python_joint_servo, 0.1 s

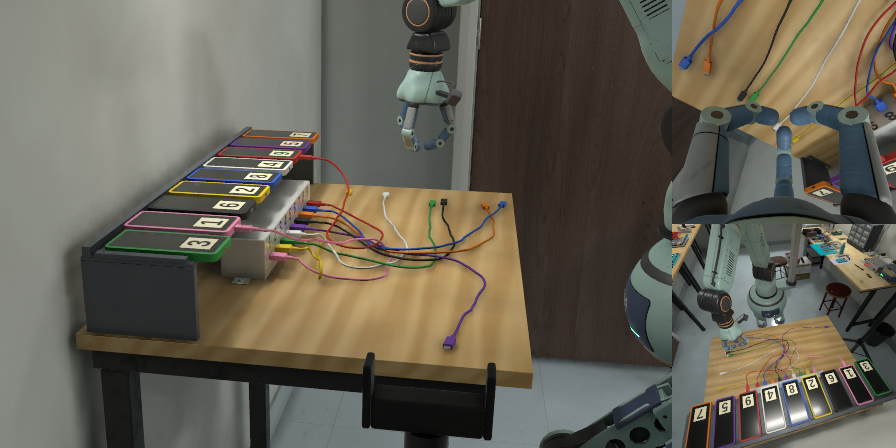R joints 27 15 105 5 49 -39, 404 -219 130, 3 -4 -100, 99 17 3, 15, tips 0 -15 133, 14 8 133, -13 8 133. Torso joints 198. Base. Camera 321 1302 474, 15 -94 -31, -99 -16 1
arm.servo_j([0.478, 0.259, 1.826, 0.081, 0.847, -0.688])
arm.gripper.move(0.015)
arm.move_thumb(0.000, -0.015, 0.133)
arm.move_index(0.014, 0.008, 0.133)
arm.move_middle(-0.013, 0.008, 0.133)
torso.move(0.198)
base.move(0.000, 0.000, 0.000)

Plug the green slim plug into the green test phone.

arm.servo_j([0.538, 0.310, 1.814, 0.074, 0.828, -0.637])
arm.move_thumb(0.000, -0.016, 0.132)
